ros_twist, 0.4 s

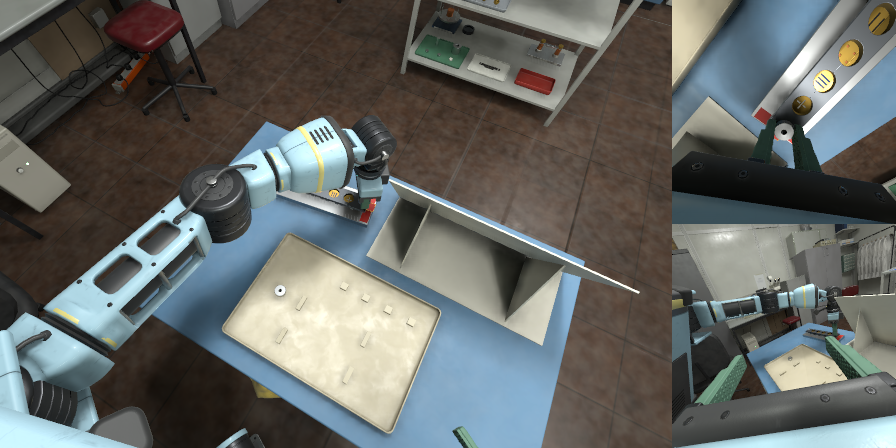R 422 -40 289, 2 100 -7, 100 -2 -4, 110. L 672 412 58, 0 0 -100, 46 89 0, 24. Base. Camera 364 67 783, 26 39 -88, 84 -54 1

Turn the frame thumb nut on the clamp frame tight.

right_twist: {linear: {x: 0.000, y: 0.000, z: 0.000}, angular: {x: 0.00, y: 0.00, z: 0.00}}
right_gripper: {position: 0.110}
left_twist: {linear: {x: 0.000, y: 0.000, z: -0.001}, angular: {x: 0.00, y: 0.00, z: -1.74}}
left_gripper: {position: 0.000}
cmd_vel: {linear: {x: 0.000, y: 0.000}, angular: {z: 0.000}}
